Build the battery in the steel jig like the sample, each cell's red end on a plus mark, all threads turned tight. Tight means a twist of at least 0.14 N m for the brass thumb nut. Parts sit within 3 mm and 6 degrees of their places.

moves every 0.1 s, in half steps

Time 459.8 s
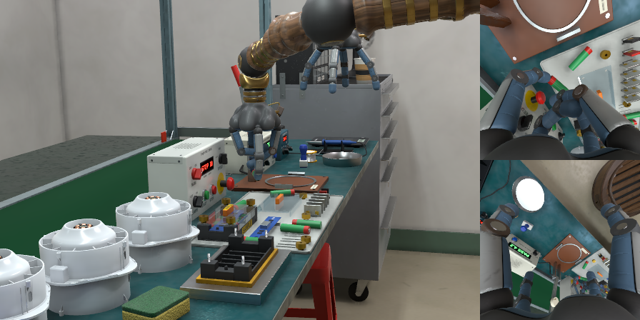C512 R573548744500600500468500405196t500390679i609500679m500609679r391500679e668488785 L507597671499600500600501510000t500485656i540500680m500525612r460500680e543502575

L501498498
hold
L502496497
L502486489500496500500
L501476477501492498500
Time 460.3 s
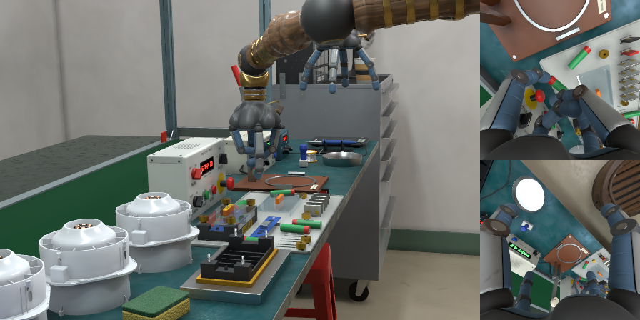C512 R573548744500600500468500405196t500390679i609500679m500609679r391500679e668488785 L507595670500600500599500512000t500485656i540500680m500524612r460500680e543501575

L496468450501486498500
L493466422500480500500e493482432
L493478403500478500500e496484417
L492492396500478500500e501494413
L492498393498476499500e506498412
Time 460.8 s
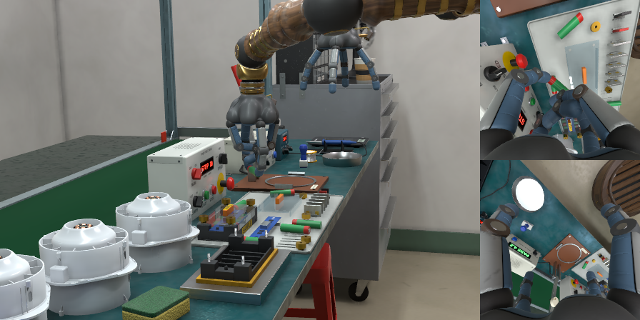C512 R573548744500600500468500405196t500390679i609500679m500609679r391500679e668488785 L505590647499600500595501531000t500485656i540500680m500525612r460500680e542497553

L491498395499476497500e509500418
L491500395499476497500e514502419
L492498393500476500500e517498416
L493500394500476500500e522500417
L491498395498476499500e523500427
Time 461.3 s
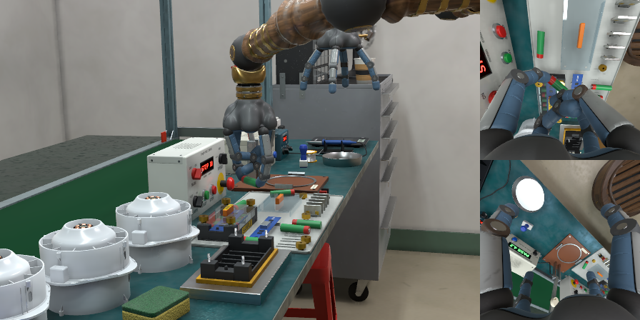C512 R573548744500600500468500405196t500390679i609500679m500609679r391500679e669489785 L502590617500600501585500552000t500485656i540500680m500524612r460500680e547496527

L491498395498476499500e525500431
L492500393500476500500e529498428
L492500393500476500500e531498432
L492498393498476499500e534500434
L492498396498476499500e533496440
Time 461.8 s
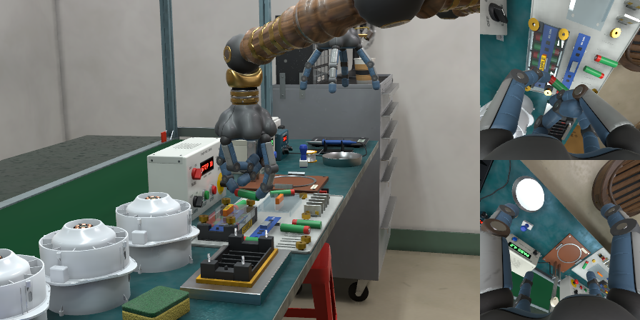C512 R573548744500600500468500405196t500390679i609500679m500609679r391500679e668488785 L499590588500600500570500571000t500485656i540500680m500525612r460500680e556495505

L492500396500476500500e535496441
L491496395500476500500e538500444
L492496396500476500500e541500446
L492498396500476500500e536496454
L493502394498476499500e538500455
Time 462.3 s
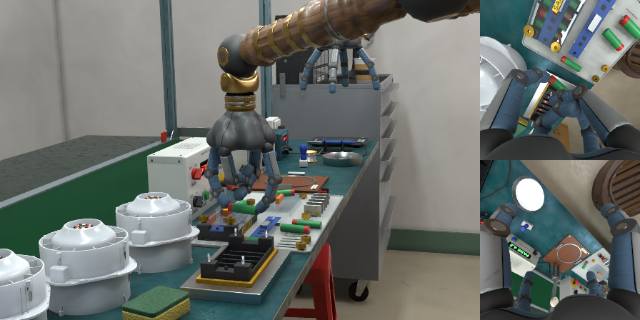C512 R573548744500600500468500405196t500390679i609500679m500609679r391500679e668488785 L497590561500600501554500584000t500485656i540500680m500524612r460500680e568493488

L492498396498476499500e538504458
L491498398500476500500e535498463
L493512406500478500500
L494524420497480501500
L498534451497486501500
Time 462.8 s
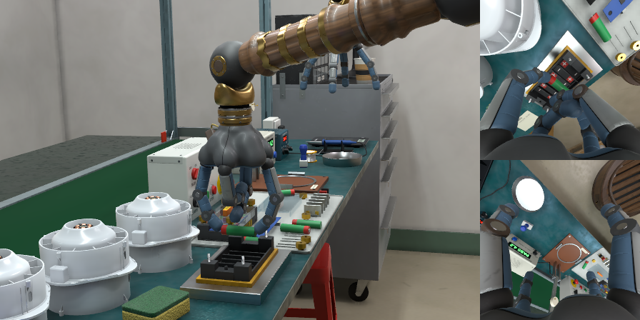C512 R573548744500600500468500405196t500390679i609500679m500609679r391500679e668489785 L495594533500600500533500594000t500485656i540500680m500525612r460500680e579495478

L499536478499490502500
L502524497
L502508501
hold
hold
hold
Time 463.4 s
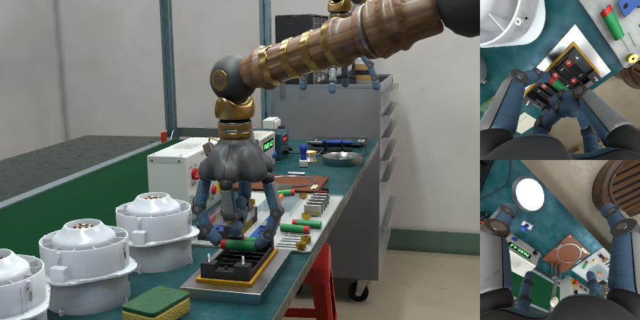C512 R573548744500600500468500405196t500390679i609500679m500609679r391500679e668488785 L494599531500600500530500595000t500485656i540500680m500524612r460500680e580499477

hold
L502498504e490496508
L502496504
hold
hold
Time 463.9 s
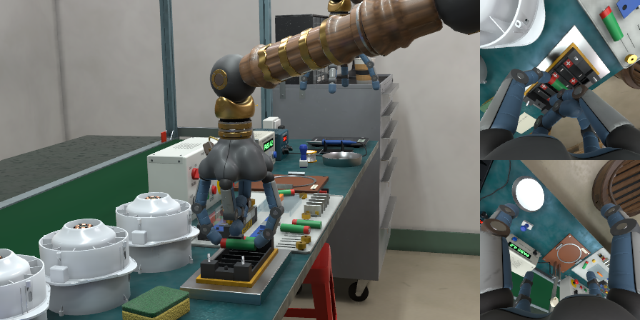C512 R573548744500600500468500405196t500390679i609500679m500609679r391500679e668488785 L494598532500600500530500595000t500486656i540500680m500524612r460500680e579498477

hold
L506506499
L507514497502500501500
L506516499
L504514498
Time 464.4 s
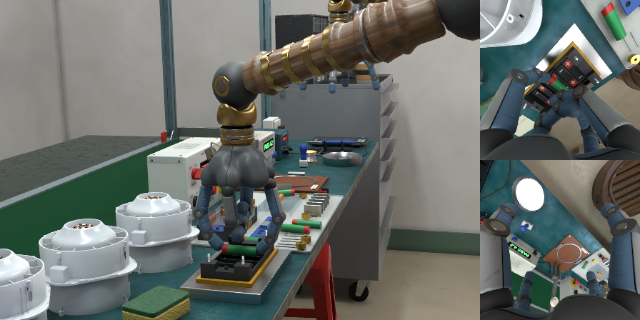C512 R573548744500600500468500405196t500390679i609500679m500609679r391500679e668488785 L495602532499600501530500595000t500485656i540500680m500524612r460500680e580500477

L503508499
L503504499
hold
hold
Lt500498500i496500498r504500498
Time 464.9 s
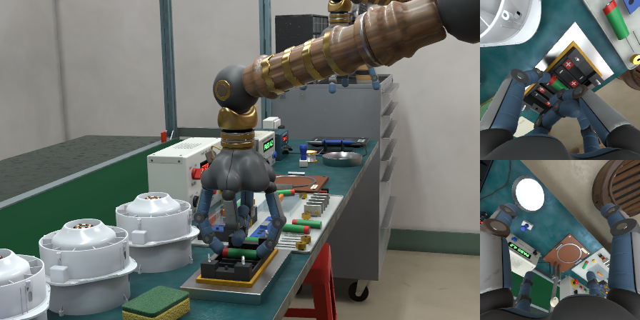C512 R573548744500600500468500405196t500390679i609500679m500609679r391500679e668488785 L495603531499600501530500595000t500485656i539500680m500524612r460500680e580501477

Lt500497497i494500497r506500497
Li501500499r500500499
Li503500499r499500499
Li504500500r498500500
Lt500498499i503500501r497500500
hold
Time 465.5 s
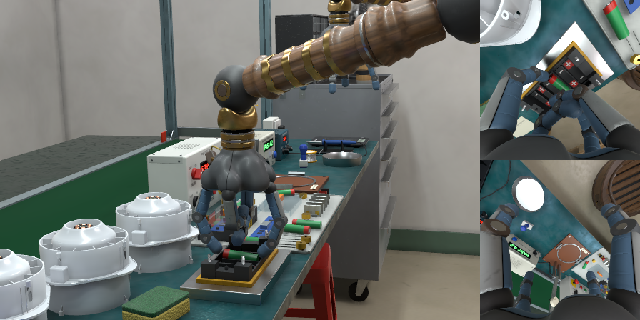C512 R573548744500600500468500405196t500390679i609500679m500609679r391500679e668488785 L495603531499600501530500595000t500485656i544500680m500524612r458500679e580501477

Lt500499500i500500501
Lt500499500r498500501
Lt500499501r498500502
Li499500499
Lt500496496r498500502
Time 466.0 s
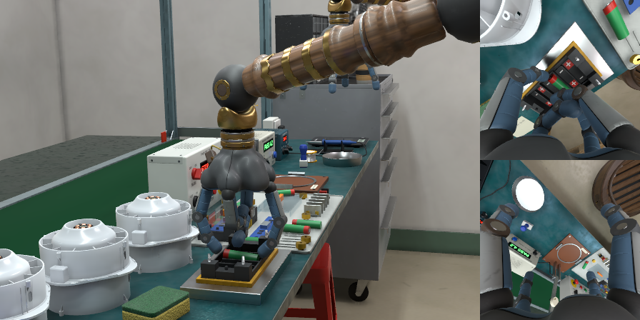C512 R573548744500600500468500405196t500390679i609500679m500609679r391500679e668488785 L495603531499600501530500595000t500487660i543500680m500524612r457500680e580501477

hold
Lr497500501
hold
L507500500t500498498r496500500
L513500499t500498499r495500499
L515500498r494500499
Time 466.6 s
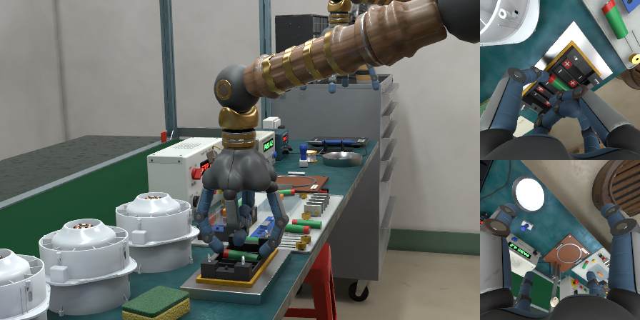C512 R572548744500600500468500405196t500390679i609500679m500609679r391500679e668488785 L496603531500600500530500595000t500485656i543500679m500524612r457500680e581501476

Lt500499500r498500499
L503496499t500499500r502500500
L499492502500502500500
L496490502t500496496
L499494502t500496495i501500500
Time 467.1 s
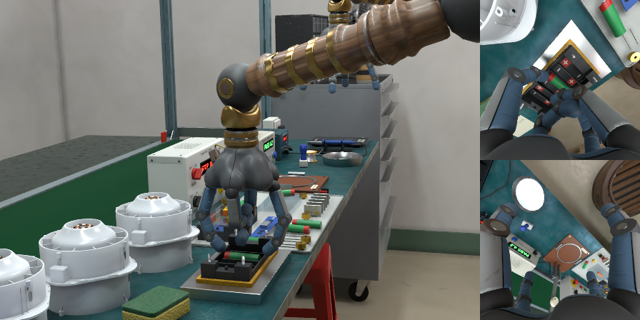C512 R573548744500600500468500405196t500390679i609500679m500609679r391500679e668488785 L497602531499600501531500595000t500486659i543500679m500524612r455500679e581501476

hold
hold
hold
L502482501t500498499e492488505
L504466505t500499500e493480503
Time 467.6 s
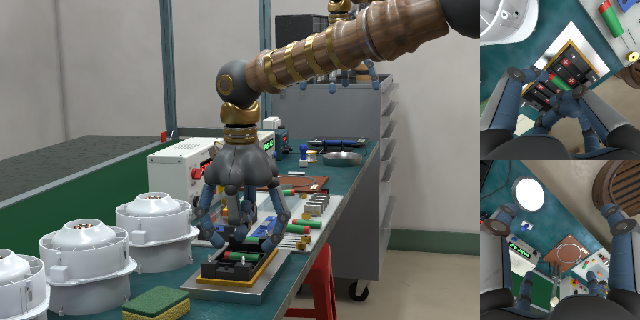C512 R572548744500600500468500405196t500390679i609500679m500609679r391500679e668488785 L497601531499600501531500595000t500485656i544500679m500524612r456500679e581499476

L516448524t500499501e494470501
L528444546t500499501
L540462572
L548484589e474492522
L552498597500502500500e472500525
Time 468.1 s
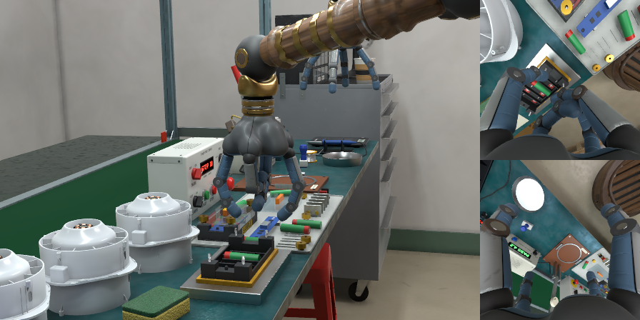C512 R573548744500600500468500405196t500390679i609500679m500609679r391500679e668489785 L506591549499600500531500595000t500487661i544500679m500524612r456500679e579493477

L552500597t500496494e470508528
L553498595501502498500t500496495e462504538
L555498596t500496494
L552496597t500497496
L552498597501502498500t500497497e458508547
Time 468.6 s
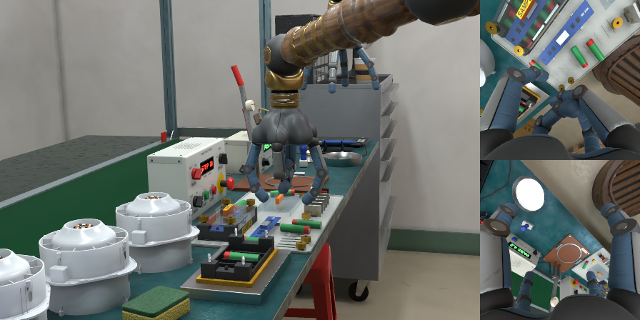C512 R573548744500600500468500405196t500390679i609500679m500609679r391500679e668489785 L520590577499600500532500595000t500484655i544500679m500524612r456500679e570494486

L553502595t500498499
L551508591
L544528580500502500500t500499500e462528556
L534548562t500499500e469534553
L523554536t500499501e483538534
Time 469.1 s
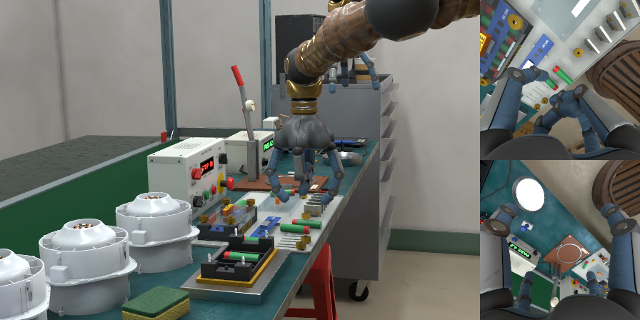C512 R573548744500600500468500405196t500390679i609500679m500609679r391500679e668488785 L532598598500600499534501594000t500486658i544500679m500525612r456500679e560500500

L509546513
L503526502
L501508498
Lt500496495
L501500498t500496494
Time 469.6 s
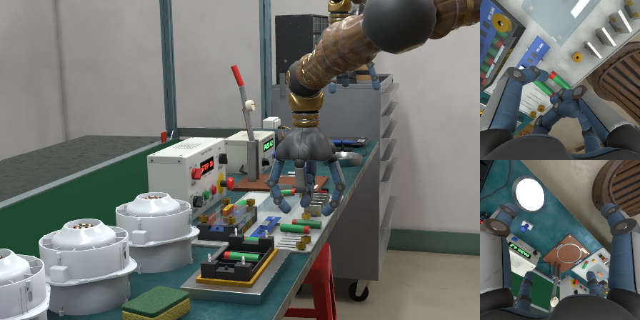C512 R573548744500600500468500405196t500390679i609500679m500609679r391500679e668488785 L532604599500600500534500594000t500486658i544500679m500524612r456500679e559505502

Lt500496495
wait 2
Lt500498499
Lt500499500
L502498497t500499500
Lt500499501
hold
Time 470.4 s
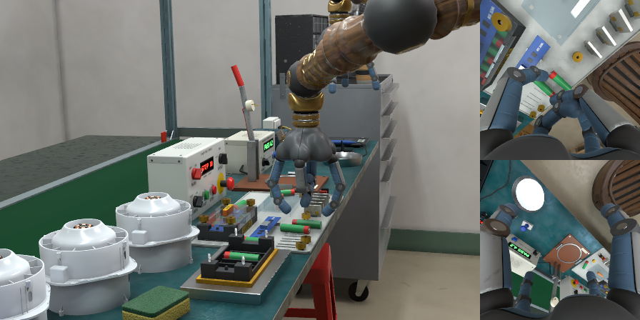C512 R573548744500600500468500405196t500390679i609500679m500609679r391500679e668488785 L532604599500600500534500594000t500486658i544500679m500525612r456500679e560505502

hold
L503510499
L504520500t500496495
L504524500
L503520499t500496494
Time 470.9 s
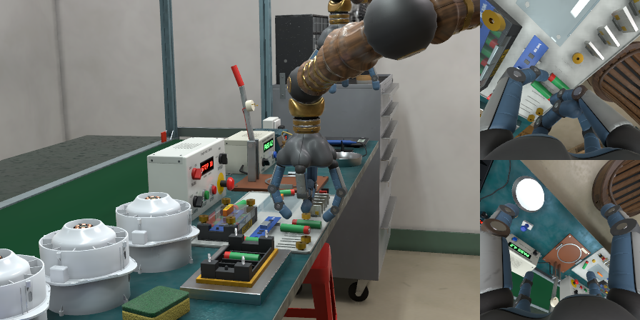C512 R573548744500600500468500405196t500390679i609500679m500609679r391500679e668488785 L533607599500600500534500594000t500486658i544500679m500524612r456500679e560507502

L501514498500500500500t500497496
L501508498t500498498
hold
Lt500498500
Lt500499500
Lt500499501
Li493500499r507500499
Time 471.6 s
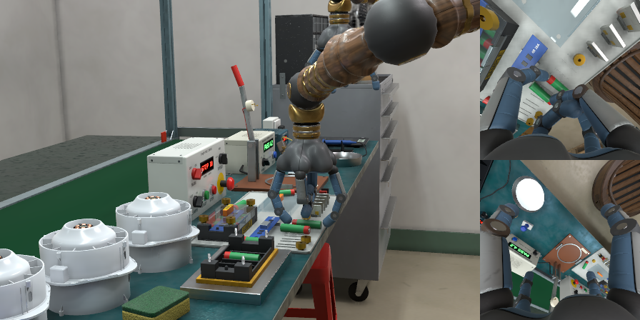C512 R573548744500600500468500405196t500390679i609500679m500609679r391500679e668488785 L533610599500600500534500594000t500486658i544500679m500525612r456500679e560509503

Li493500500r507500500
hold
Lt500496495i494500500r506500500
Li491500498r509500498
Lt500496495i488500497r512500497
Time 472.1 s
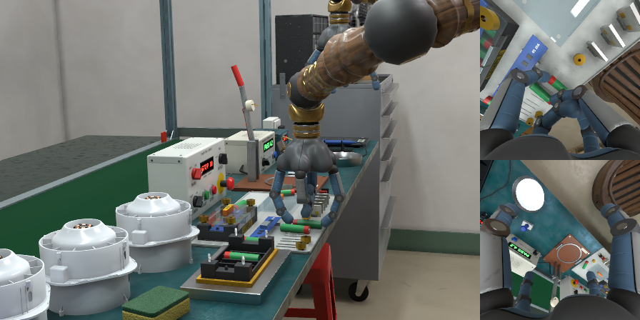C512 R573548744500600500468500405196t500390679i609500679m500609679r391500679e668488785 L533610599500600500534500594000t500485657i540500680m500524612r460500680e560509503

Li486500495r514501495
Li485499494r515501494
hold
hold
L503488499e495490504
L501474498e496480500
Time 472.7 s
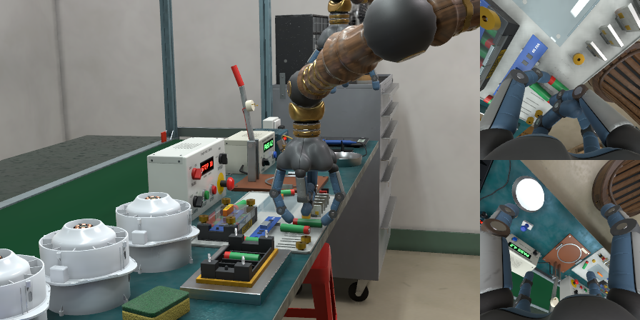C512 R573548744500600500468500405196t500390679i609500679m500609679r391500679e668488785 L533608599500600500534500594000t500485657i540499680m500524612r461501680e560508503

L498456496503500499500e500476493
L497444493504500498500
L496450491504500498500
L498464489
L498482492
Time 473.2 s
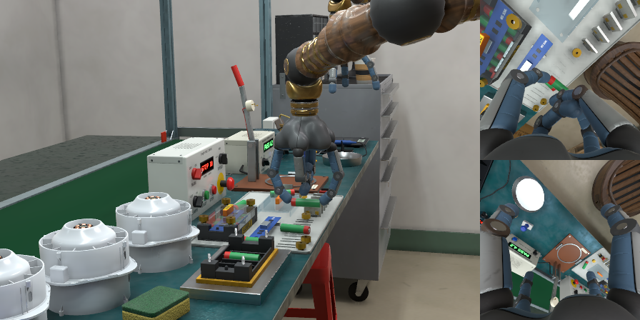C512 R573548744500600500468500405196t500390679i609500679m500609679r391500679e668488785 L532596597501600503534497594000t500485656i540499680m500524612r461501680e561501498

hold
hold
hold
L498488492503498499500
L491476480506498499500
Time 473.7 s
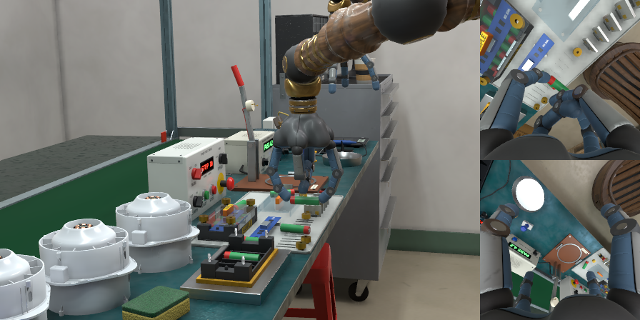C512 R573548744500600500468500405196t500390679i609500679m500609679r391500679e668488785 L531595596501600504533496594000t500485657i540499680m500524612r461501680e562501497

L479470458507500497500e522482464
L466468438508500498500e532484456
L455478422511498498500e543494447
L451494412512498496500e546508449
L449500409511498498500e545514455
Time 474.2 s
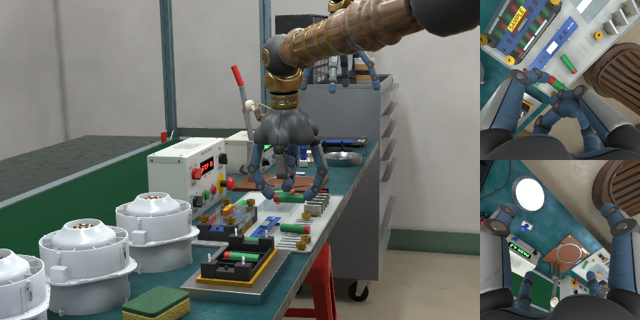C512 R573548744500600500468500405196t500390679i609500679m500609679r391500679e668489785 L521590579504599512532487594000t500485656i540499680m500524612r461501680e573499484

L450498411511498498500e540514464
L451500412509500496500e532514473
L451500412509500496500e524514480
L450498411511498498500e519514486
L451500412511498498500e516516489
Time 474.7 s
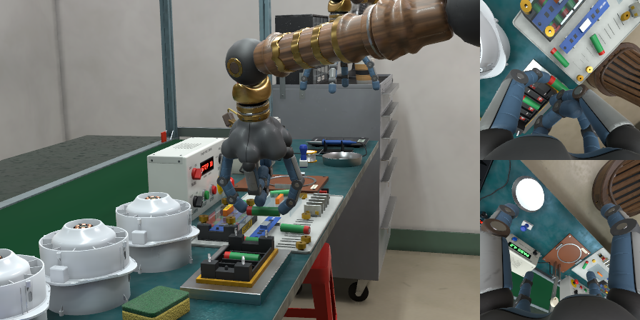C512 R573548744500600500468500405196t500390679i609500679m500609679r391500679e668488785 L507590554507597523530476592000t500485657i540499680m500525612r461501680e583502475

L456512423508498498500e508524498
L463526434507498497500e497530508
L479534463506500499500e496530510
L492536490503500499500e493524512
L502524501
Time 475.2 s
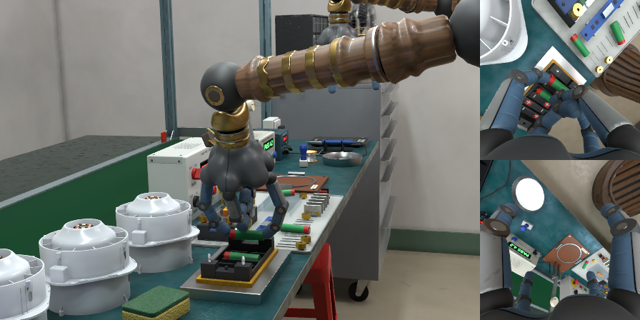C512 R572548744500600500468500405196t500390679i609500679m500609679r391500679e668488785 L498598541510595530529468590000t500485656i540499680m500524612r461501680e584509475

L503508502
hold
hold
hold
hold
hold
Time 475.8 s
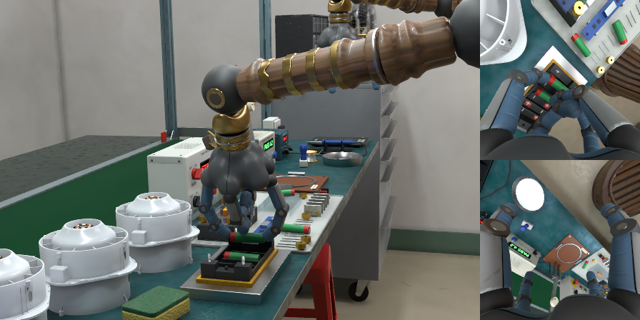C512 R573548744500600500468500405196t500390679i609500679m500609679r391500679e668488785 L498599541510595529529469591000t500485657i540499680m500524612r461501680e584510476

hold
hold
L502496504
hold
L502498501
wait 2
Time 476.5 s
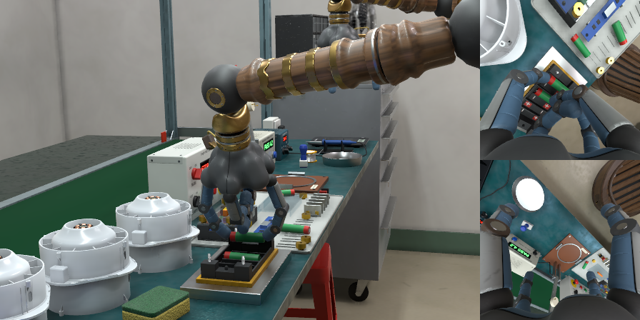C512 R573548744500600500468500405196t500390679i609500679m500609679r391500679e668488785 L498599541510595529529469591000t500485656i540499680m500525612r461501680e584510476

L503504499
L502512501502502501500
L502516501
L503514499499502502500
L503508499
